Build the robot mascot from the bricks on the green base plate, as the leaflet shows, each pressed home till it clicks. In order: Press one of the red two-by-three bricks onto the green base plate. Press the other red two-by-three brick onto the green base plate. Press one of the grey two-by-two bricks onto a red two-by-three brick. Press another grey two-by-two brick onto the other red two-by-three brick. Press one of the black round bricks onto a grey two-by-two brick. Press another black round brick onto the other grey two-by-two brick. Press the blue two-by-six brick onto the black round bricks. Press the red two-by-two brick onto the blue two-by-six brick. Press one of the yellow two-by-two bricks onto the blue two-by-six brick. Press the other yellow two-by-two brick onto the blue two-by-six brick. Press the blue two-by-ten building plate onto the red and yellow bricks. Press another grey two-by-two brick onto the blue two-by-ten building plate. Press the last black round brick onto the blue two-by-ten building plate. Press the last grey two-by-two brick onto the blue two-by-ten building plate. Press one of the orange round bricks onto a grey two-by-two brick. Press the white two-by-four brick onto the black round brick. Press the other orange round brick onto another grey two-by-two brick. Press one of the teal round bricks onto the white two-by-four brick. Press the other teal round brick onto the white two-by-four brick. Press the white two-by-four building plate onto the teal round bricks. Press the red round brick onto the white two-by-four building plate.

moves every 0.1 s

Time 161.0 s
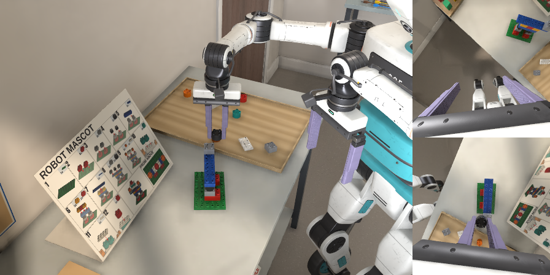C538 R504704505501600500400501509030e537648574 L571681452500600500459500591128e612625390

R483506462500492501500
R487512472500493501500
R492517485499495501500
R496518494499497501500
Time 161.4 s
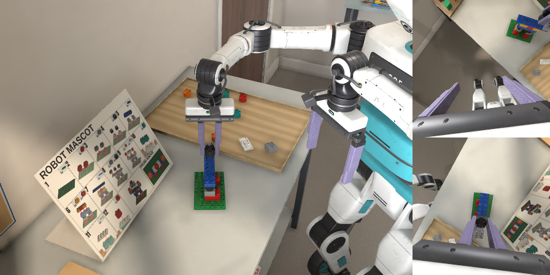C538 R499709495500600500400500501030e535649560 L571681452500600500459500591128e612625390

R499513499
R500507500
hold
hold
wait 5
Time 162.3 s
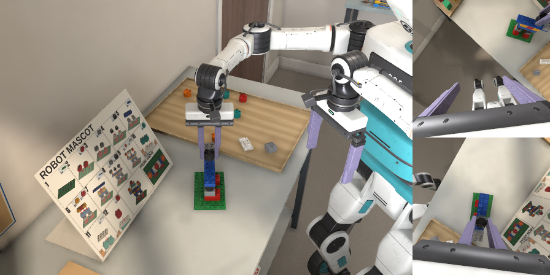C538 R499712495500600500400500500030e535651560 L571681452500600500459500591128e612625390

R500508500
R501514500
R501514500
R500509500
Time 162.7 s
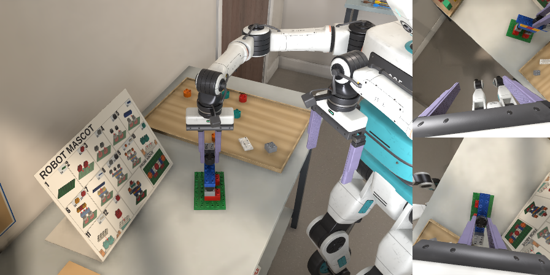C538 R499716495500600500400500500030e535653561 L571681452500600500459500591128e612625390

R500504500
hold
hold
R499500500
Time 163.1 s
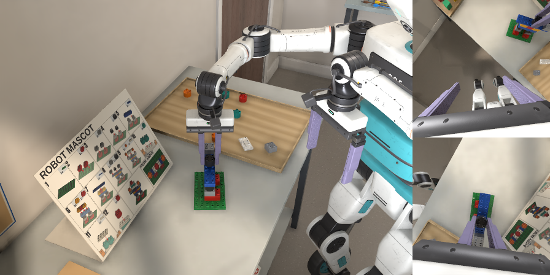C538 R499718495500600500400500500030e535654561 L571681452500600500459500591128e612625390

hold
hold
hold
R500502500
R500504500
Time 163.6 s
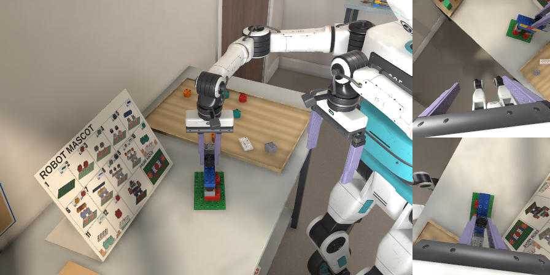C538 R499718495500600500400500500030e535654561 L571681452500600500459500591128e612625390

R500505500
R500507500
R500510500
R500512500
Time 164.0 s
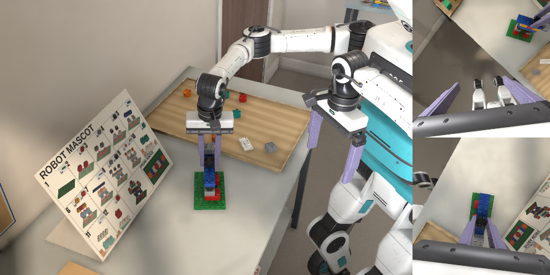C538 R499719495499600500400499500030e535654561 L572681452500600500459500591128e612625390

R500510500
R500511501
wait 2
R500506500
R500502500
R500501500
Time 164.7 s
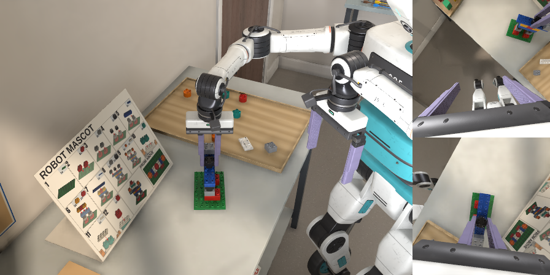C538 R499719495499600500400499500030e535654561 L571682452500600500459500591128e612625390

hold
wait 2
R500501501500500500514
hold
hold
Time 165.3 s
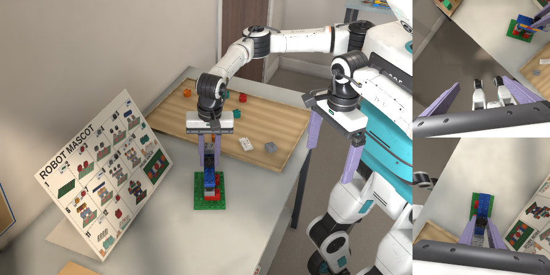C538 R499719495499600500400499500030e535654561 L571681452500600500459500591128e612625390

hold
R500501500
hold
R500499499
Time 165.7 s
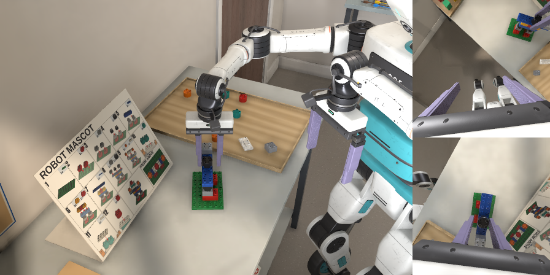C538 R499720495499600500400499500044e535654561 L571681452500600500459500591128e612625390

R500494500
R501488500
R503479503500498500500
R508473507499496500500
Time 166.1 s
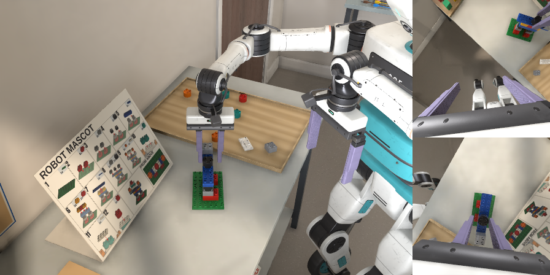C538 R499715495499600500400499498044e535652562 L571681452500600500459500591128e612625390

R520478518497494500500
R532488528497493499500
R538497534497492499500
R539502534497492499500
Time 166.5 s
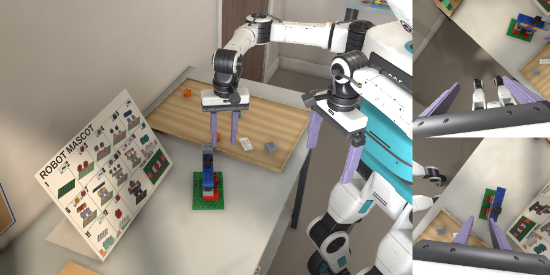C538 R509708504499600496401499490044e539651579 L571681452500600500459500591128e612625390

R539505534497493498500
R539508534497493498500
R539510534497493498500
R539512534498493498500
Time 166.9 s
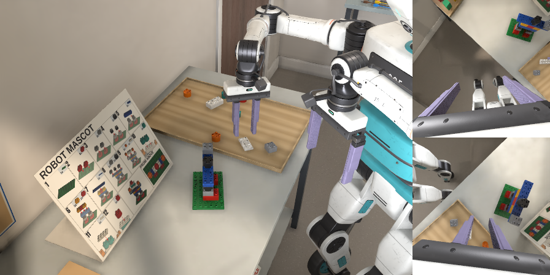C538 R529711521501599490403498477044e550653599 L571681452500600500459500591128e612625390

R538515533498493498500
R537518532497492498500
R535523530497492498500
R531527527498493498500
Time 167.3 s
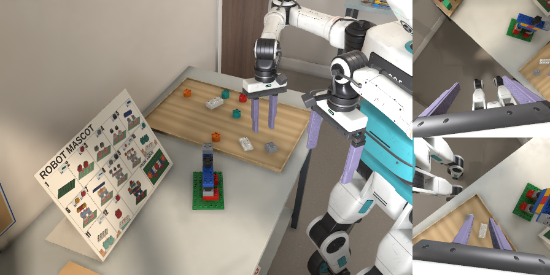C538 R543718534503599487405499467044e566652616 L571681452500600500459500591128e612625390

R523530520498495498500
R516531513499496498500
R509528507499497499500
R503523503499498500500
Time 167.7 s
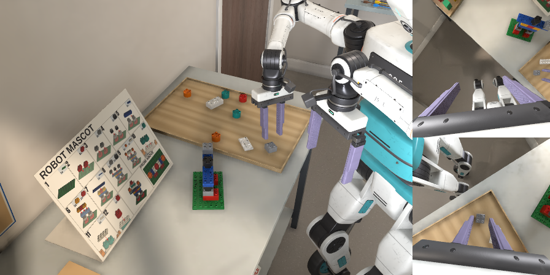C538 R552732542507599484408500460044e574651621 L571681452500600500459500591128e612625390

R500516501
R500509500
R500504500
hold
